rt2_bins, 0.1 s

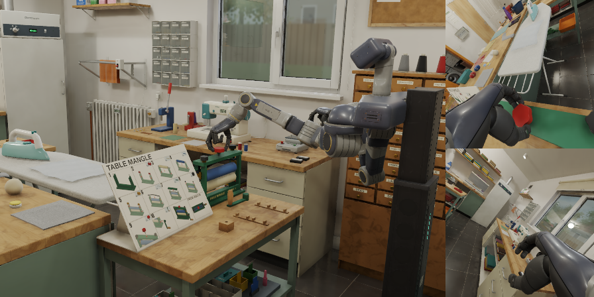R 461 -420 280, 55 -20 -81, 76 -28 58, 40, tips 15 19 124, 24 74 125, 6 74 125, -10 41 66, -22 39 59. L 659 101 222, -1 0 -100, -76 -65 0, 39, tips 15 -21 124, 24 -74 125, 6 -74 125, -9 -40 63, -21 -39 57. Base. Camera -434 1604 644, 57 -79 -22, -81 -59 3

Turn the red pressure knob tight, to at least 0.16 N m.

0 128 128 128 128 128 128 150 128 128 128 128 128 128 128 128 128 128 128 128 128 128 128 128 128 128 127 128 89 193 127 127 128 128 129 128 128 129 128 128 128 128 128 128 127 128 128 128
